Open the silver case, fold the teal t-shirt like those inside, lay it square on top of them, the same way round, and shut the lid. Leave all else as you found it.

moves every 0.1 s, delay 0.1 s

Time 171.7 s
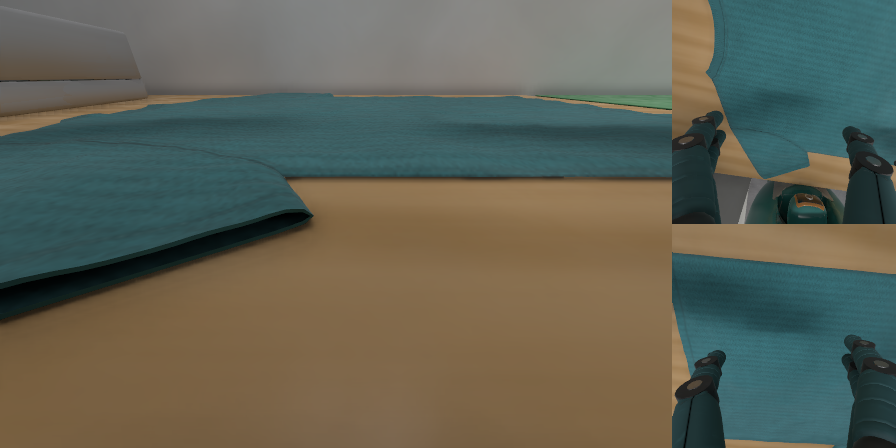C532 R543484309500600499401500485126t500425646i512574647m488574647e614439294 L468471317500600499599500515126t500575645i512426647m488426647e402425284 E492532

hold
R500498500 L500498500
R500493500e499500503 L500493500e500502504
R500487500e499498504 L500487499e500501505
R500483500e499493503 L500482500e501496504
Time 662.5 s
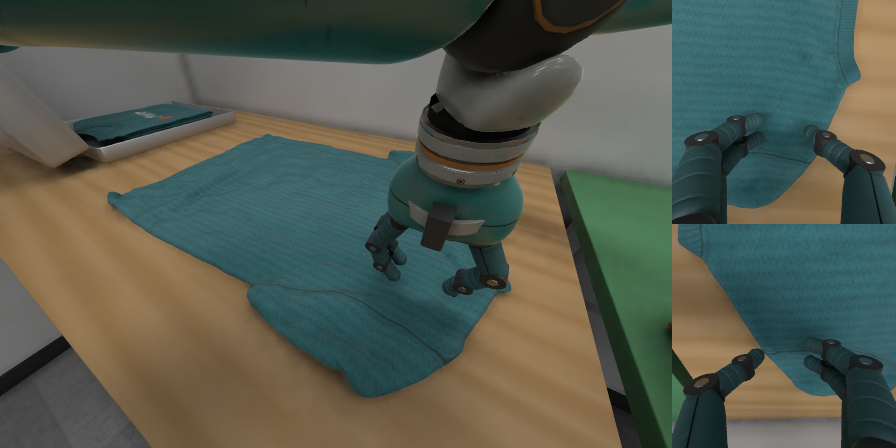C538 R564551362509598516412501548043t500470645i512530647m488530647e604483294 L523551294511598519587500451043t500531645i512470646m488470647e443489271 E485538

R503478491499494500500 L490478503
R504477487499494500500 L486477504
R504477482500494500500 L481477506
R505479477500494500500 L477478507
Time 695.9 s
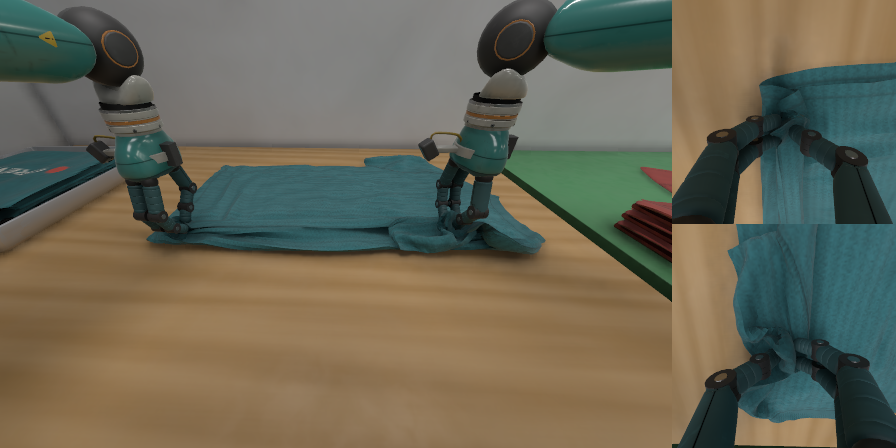C535 R548558335500600500493500600044t500471646i512532647m488532646e607490290 L434560334500600500510500600040t500531646i512474647m488474647e412491262 E486535

R499500503t500483500i500510500m500510500 L500500503t500515500i500486500m500486500
R499500503t500494500 L501500503t500503500
R500501503m500499500 L501500503t500497500i500499500m500499500
R500501504 L500500503
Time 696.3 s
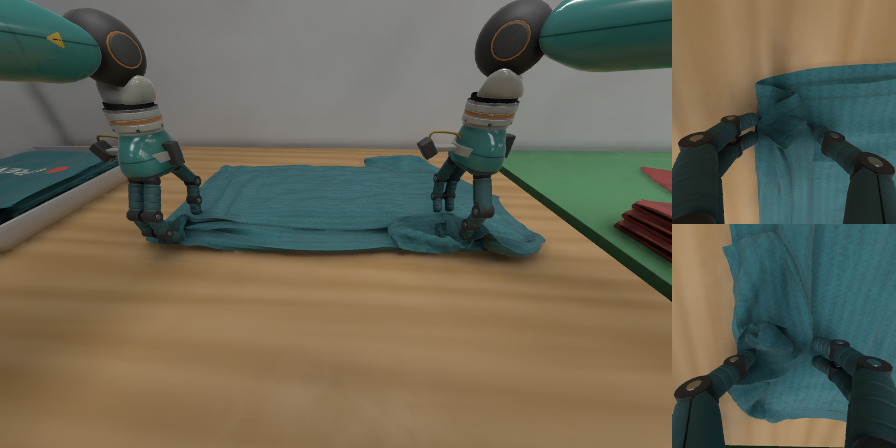C535 R548558336500600500493500600061t500461646i512538647m488539646e606491290 L434560335500600500510500600058t500539645i512464647m488464647e413491263 E486535

R500501504 L500500503t500499500i500501500m500501500
R500500503 L500501503t500495499i500505499m500505499
R500500503 L500501503t500499500i500499500m500500501
R500500504 L500500503i500499500m500499500
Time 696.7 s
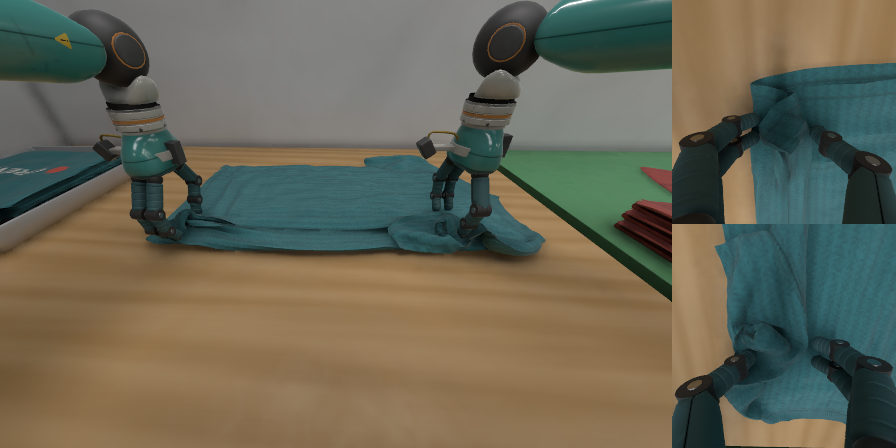C535 R548558338500600500493500600060t500461646i512538647m488538646e605491290 L434560336500600500510500600052t500535645i512466646m488466646e415491264 E486535

R500500504 L500500503
R500501503 L501501503
R500501503 L500501503
R500501504 L500500503
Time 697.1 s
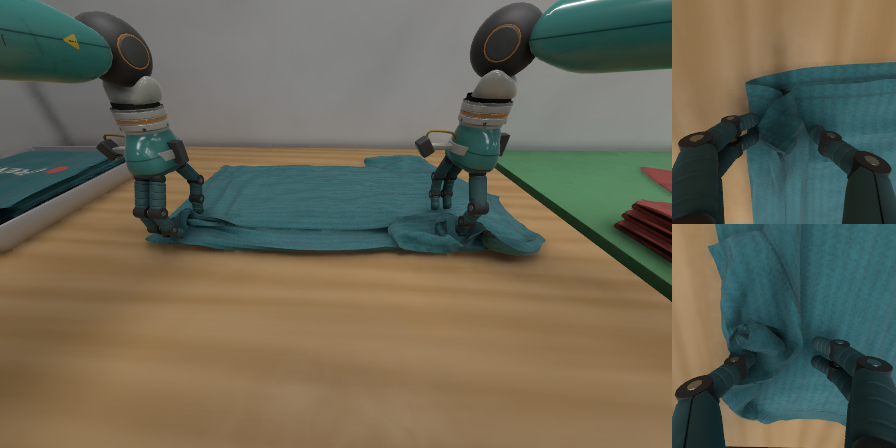C535 R548558339500600500493500600060t500461646i512538647m488538646e604491291 L434560337500600500510500600055t500536645i512465647m488464646e417490265 E486535

R500500504 L500500503
R500501503 L500501503
hold
hold
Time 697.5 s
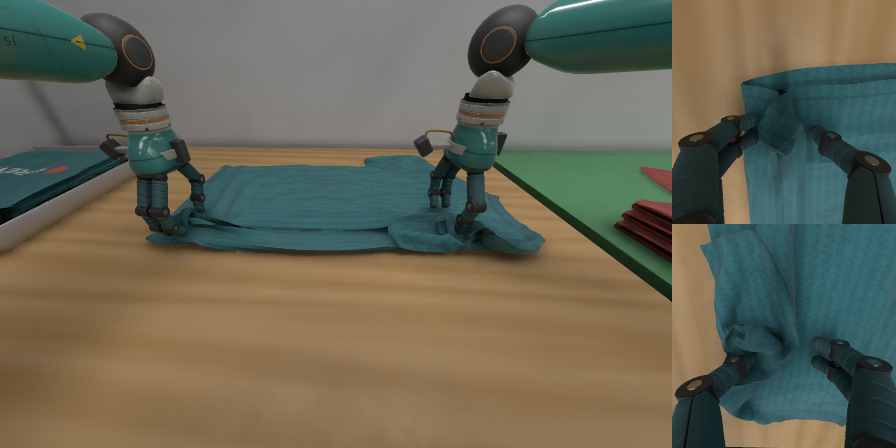C535 R548559341500600500493500600060t500461646i512538647m488538646e604491291 L434561338500600500510500600055t500536645i512465647m488464646e419490266 E486535

hold
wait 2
R500491500 L500494500
R500482500 L500488500
R500476500 L500483500
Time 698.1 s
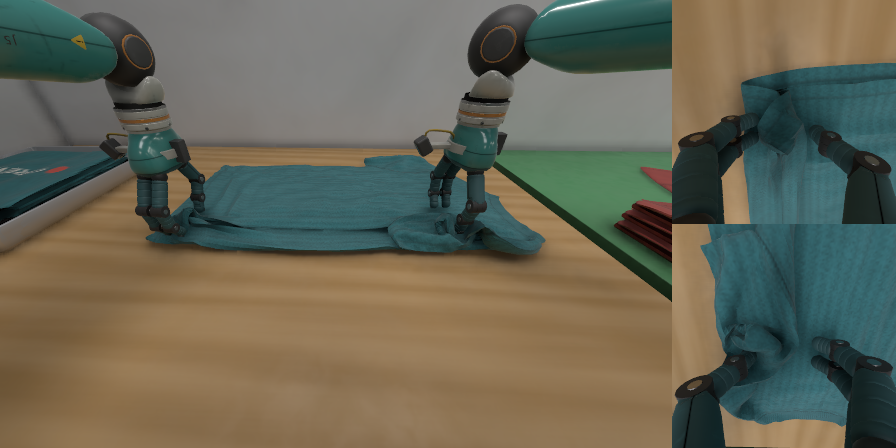C535 R548556341500600500493500600060t500461646i512538647m488538646e604489292 L434559338500600500510500600055t500536645i512465647m488464646e418489266 E486535

R500475500 L501483499
R500474500 L500481499
R501475499 L500480499
R505477497 L501478498500503500500
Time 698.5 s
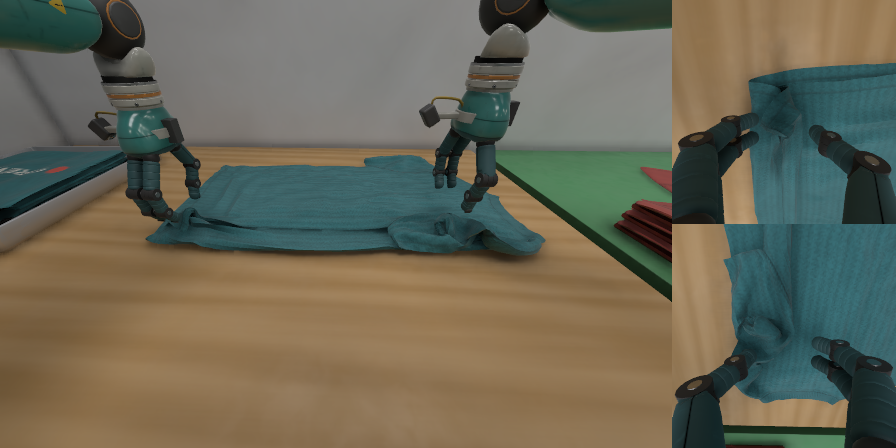C535 R548546340500600500493500600060t500461646i512538647m488538646e605485292 L434551338499600500510500600055t500536645i512465647m488464646e415485266 E486535

R510477495 L502477497500506500500
R515478492 L503478496500507500500
R520479489 L505479494500508500500
R525482488e522483485 L506480493500509499500
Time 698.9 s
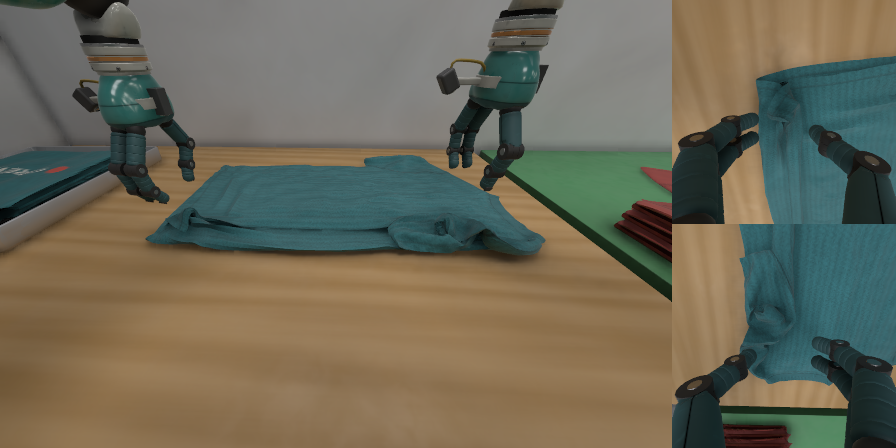C535 R553536338500600501493499600060t500461646i512538647m488538646e611479289 L435542337499600501518499598055t500536645i512465647m488464646e412481265 E486535

R528484486 L507481491499509499500
R529487485499501500500 L508483490499508500500
R529490486 L508485491500507500500
R527493488 L507487492500506500500
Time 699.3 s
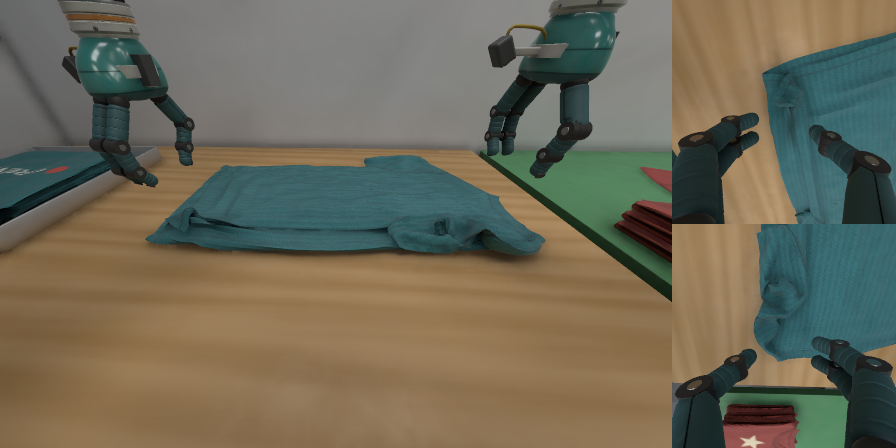C535 R565529332500600500493500600060t500461646i512538647m488538646e622472281 L438534333500600500530500595055t500536645i512465647m488464646e408478263 E486535

R522495489 L506489493500505500500
R513497493 L503494495
L501498498
hold
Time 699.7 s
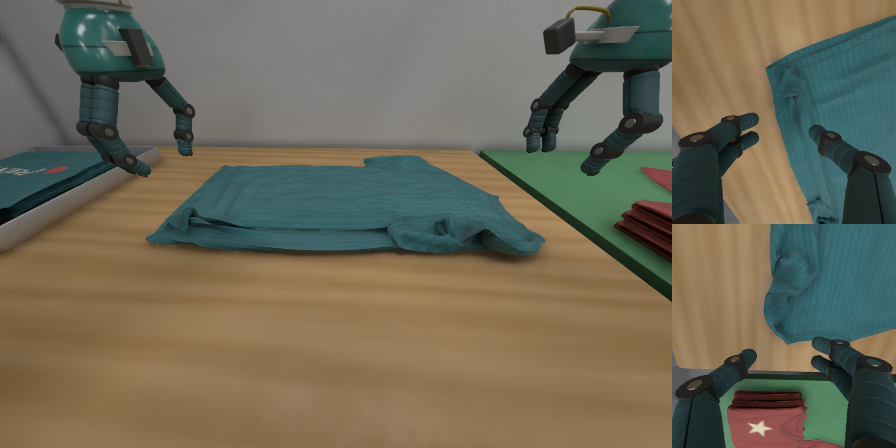C535 R573528328500600500493500600060t500461646i512538647m488538646e626469276 L440530330500600501536499593055t500536645i512465647m488464646e407476263 E486535

L500500501
hold
hold
hold
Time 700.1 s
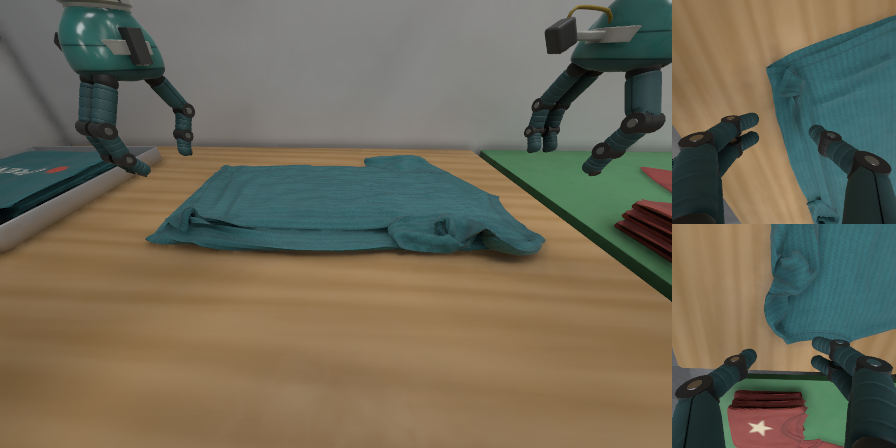C535 R573528328500600500493500600060t500461646i512538647m488538646e626469276 L440530330500600501536500593055t500536645i512465647m488464646e407476263 E486535

L501499501
hold
hold
hold
R492502503
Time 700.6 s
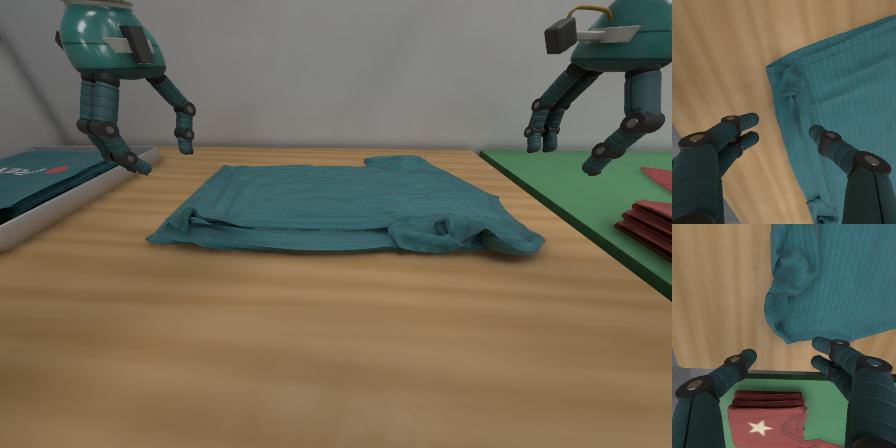C535 R573528328500600500493500600060t500461646i512538647m488538646e626469276 L441530331500600501536500593055t500536645i512465647m488464646e408476263 E486535

R482504506500501500500
R474507508
R471507509500502500500
R469507509
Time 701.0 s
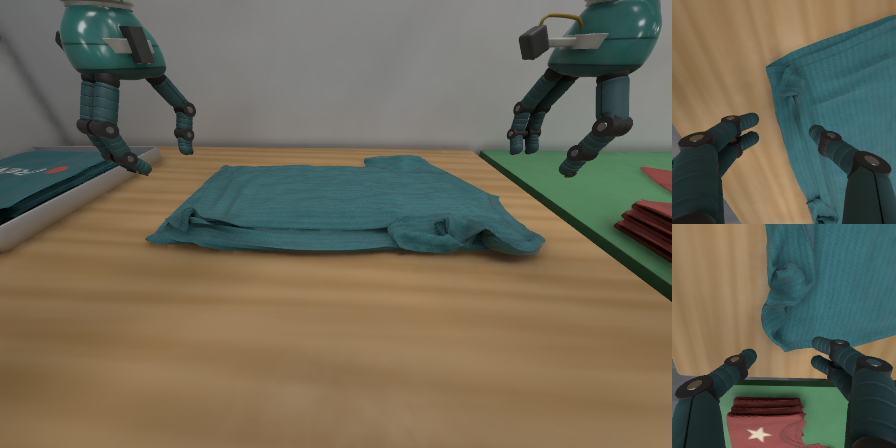C535 R565530331500600500494500600060t500461646i512538647m488538646e619474283 L441530331500600501536500593055t500536645i512465647m488464646e408476263 E486535

R469506509501502500500
R473506508501502500500
R479505507
R488503504
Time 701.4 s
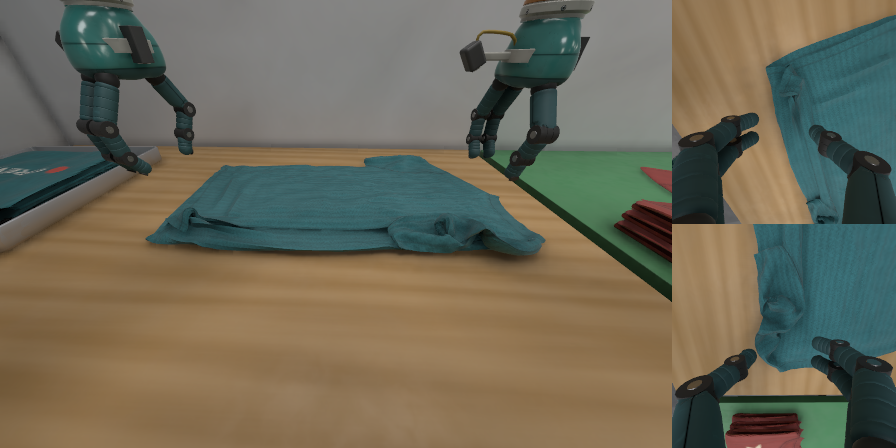C535 R552532335500600500498500600060t500461646i512538647m488538646e611479289 L441530331500600501536500593055t500536645i512465647m488464646e408476263 E486535

R496501501
hold
hold
R500500500500497500500t500505500i500495500m500495500
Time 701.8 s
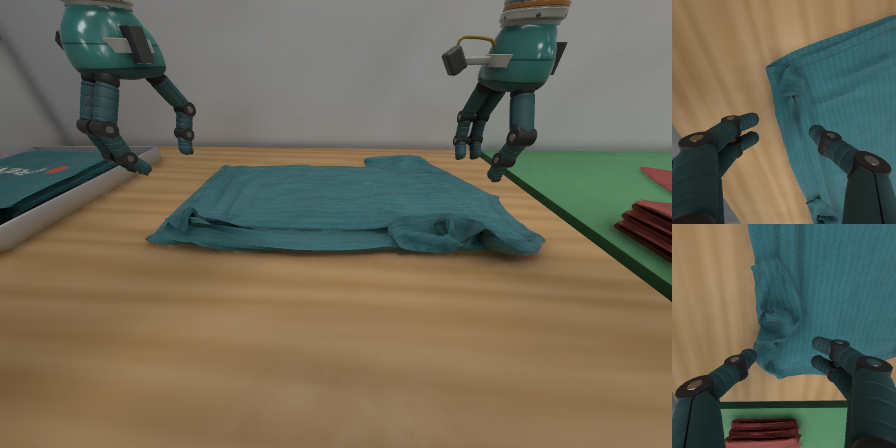C535 R551533335500600500497500600060t500461646i512538647m488538646e610479290 L441530331500600501536500593055t500536645i512465647m488464646e408476263 E486535

R499500500500493500500
R498501500500489500500t500505500i500495500m500495500
R498501500499487500500t500505500i500495500m500495500
R498501500499486500500t500505500i500495500m500495500
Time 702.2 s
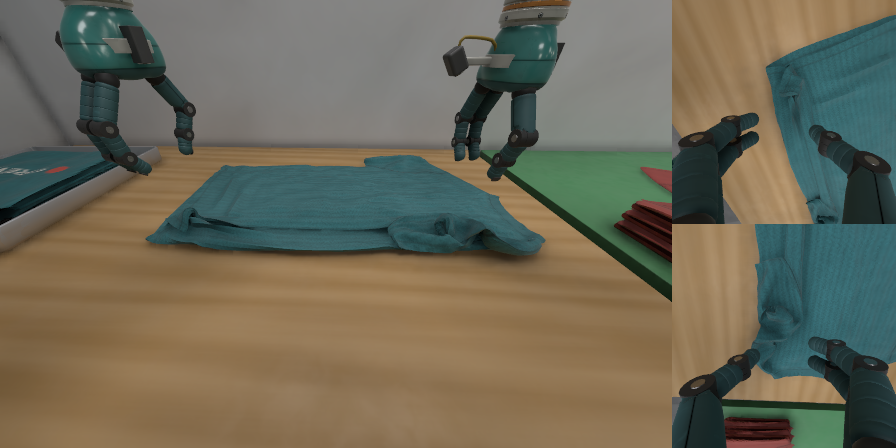C535 R550533335500600500486500599051t500466646i512534647m488533646e610479290 L441530331500600501536500593055t500536645i512465647m488464646e408476263 E486535

R498502500500486500500t500505499m500497500
R498503499500485500500t500514496i500489498m500490498
R498504499500484500500t500501500i500499500m500499500
R497505499500482500500t500497501
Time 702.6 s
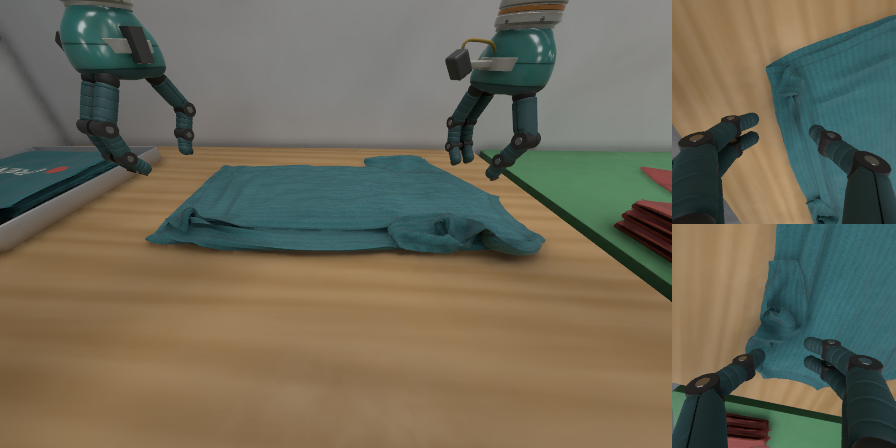C535 R549534335500600500464500593033t500476644i512526646m488526646e609480290 L441530331500600501536500593055t500536645i512465647m488464646e408476263 E486535

R497506499500482500500
R496506499500482500500e499499501
R496507498499481500500
R497508498499481500500
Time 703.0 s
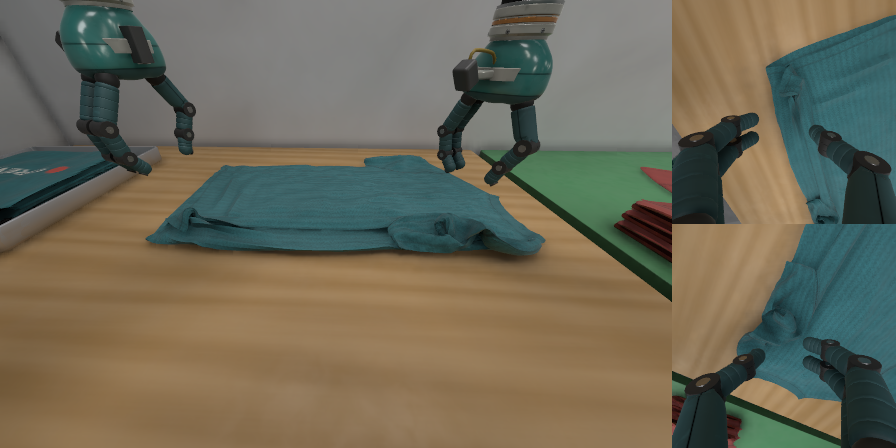C535 R548536334500600500441500580041t500470646i512529647m488529646e608480291 L441530330500600501536500593055t500536645i512465647m488464646e408476263 E486535

R497510498500482500500
R497511498500482500500
R496511498500482500500
R496511499500482500500
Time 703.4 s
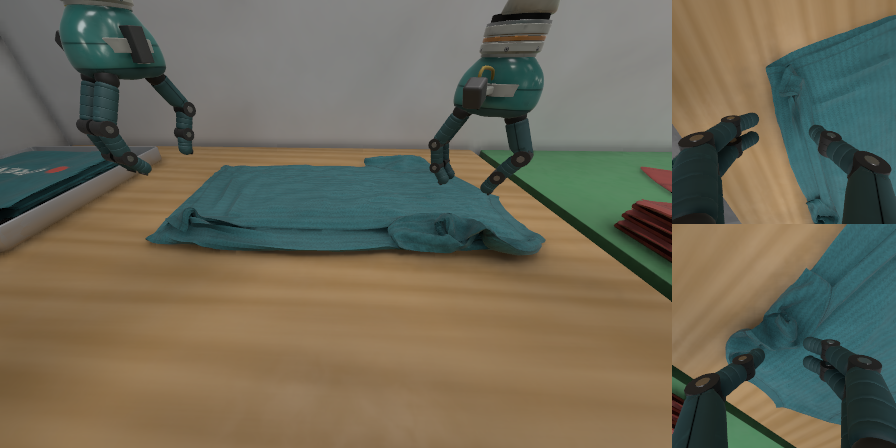C535 R546541333500600500419500558042t500470646i512529647m488529646e608482291 L441530331500600501536500593055t500536645i512465647m488464646e407476263 E486535

R496512499500483500500
R496512498500484500500
R497513498500485500500
R497518498500486500500
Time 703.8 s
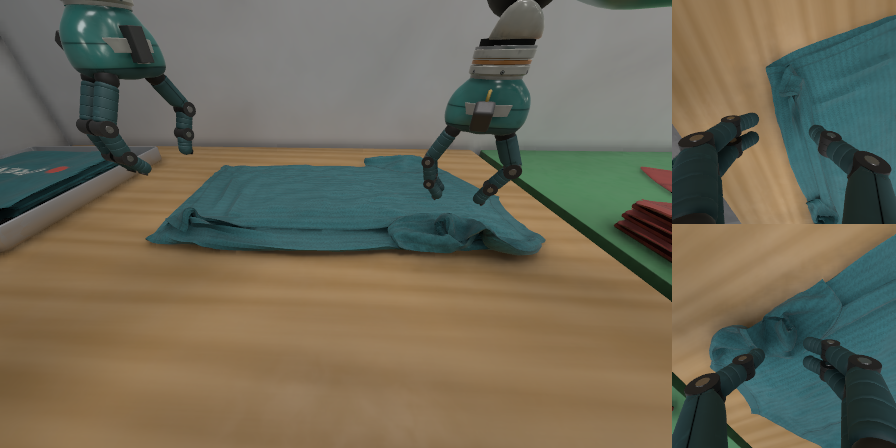C535 R545546332500600500408500539042t500470646i512529647m488529646e607484291 L441530331500600501536500593055t500536645i512465647m488464646e408476263 E486535

R497523498500488500500
R497525498500489500500
R498523498500491500500
R499515498500495500500
